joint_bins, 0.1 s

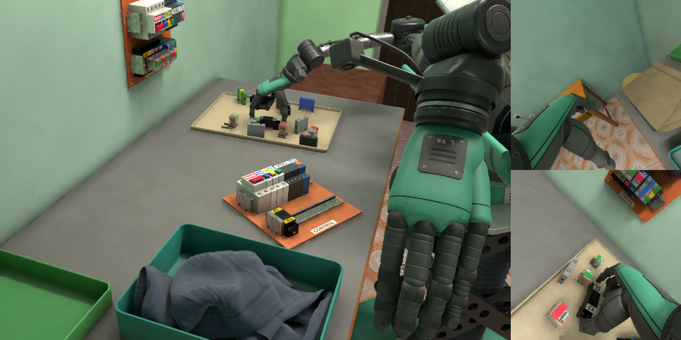R joints 122 100 -116 125 57 -59 48, 469 -408 36, 0 0 -100, 97 -23 0, 53, tips 15 0 125, 15 92 125, 6 44 74, -10 40 66, -21 39 60. L joints 132 78 -82 86 55 -111 55, 471 577 326, -1 1 -100, -42 -91 -1, 96, tips 15 12 123, 21 -106 124, 4 -106 125, -13 -107 122, -28 -104 102. Torso joints 167. Base. Camera 641 903 628, -9 -86 -50, -100 8 4

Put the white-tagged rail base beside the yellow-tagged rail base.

127 128 128 128 127 129 129 128 128 128 128 128 127 128 128 128 128 128 128 128 128 128 128 128 128 128 128 128 128 128 255 128 128 128 128 128 128 128 128 128 128 128 128 128 128 128 128 128 128 128
